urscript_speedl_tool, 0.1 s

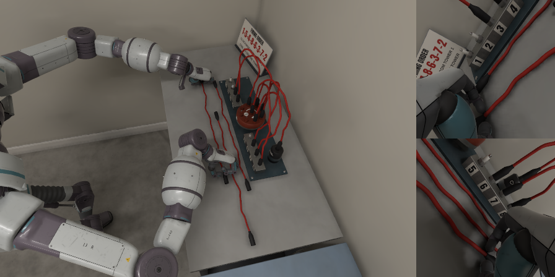R 69 1032 453, 8 92 -39, 98 -1 19, 7, tips 24 39 133, 26 78 135, 9 54 93. L -40 1032 1004, -7 91 40, -98 0 -19, 8, tips 24 -38 133, 26 -78 135, 9 -54 93. Base. Camera 1835, 0 85 53, 100 0 0

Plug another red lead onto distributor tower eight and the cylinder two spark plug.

speedl(in_tool([0.000, 0.000, 0.000, 0.00, 0.00, 0.00]), a=5) # right
rq_move(251) # right
set_thumb([0.000, 0.000, 0.000]) # right
set_index([0.000, -0.016, 0.003]) # right
set_middle([0.000, 0.000, 0.000]) # right
speedl(in_tool([0.000, 0.000, 0.000, 0.00, 0.00, 0.00]), a=5) # left
rq_move(250) # left
set_thumb([0.000, -0.011, 0.003]) # left
set_index([0.000, 0.000, 0.000]) # left
set_middle([0.000, 0.000, 0.000]) # left
set_base([0.000, 0.000, 0.00])
